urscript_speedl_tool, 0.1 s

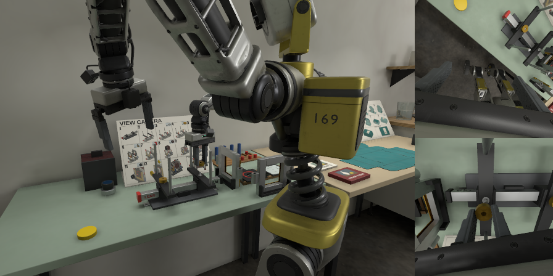R -29 318 888, 0 100 0, -78 0 -63, 27. L -186 129 559, 3 97 26, 59 -23 77, 110. Base. Camera 450, 0 24 97, 100 1 0

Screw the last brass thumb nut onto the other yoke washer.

speedl(in_tool([0.007, 0.010, 0.043, 0.04, 0.03, -0.10]), a=5) # right
rq_move(254) # right
speedl(in_tool([0.000, 0.000, 0.000, 0.00, 0.00, 0.00]), a=5) # left
rq_move(0) # left
set_base([0.000, 0.000, 0.00])
